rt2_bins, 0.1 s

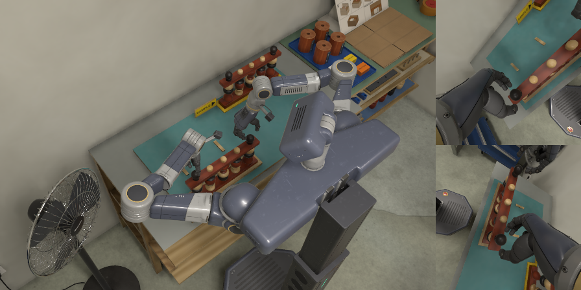R 413 -140 263, -10 -32 -94, 28 90 -34, 43, tips 15 18 125, 24 76 125, 6 76 125, -10 40 66, -22 39 60. L 417 136 263, -33 6 -94, -93 17 34, 44, tips 15 -17 125, 23 -76 125, 6 -76 126, -10 -40 66, -21 -39 60. Base. Camera -302 617 1650, 44 -36 -82, -63 -78 1

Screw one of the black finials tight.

0 128 128 128 127 128 129 140 128 128 128 128 128 128 128 128 128 128 128 128 128 128 128 128 128 128 128 128 128 138 128 128 128 128 128 128 128 128 128 128 128 128 128 128 128 128 128 128
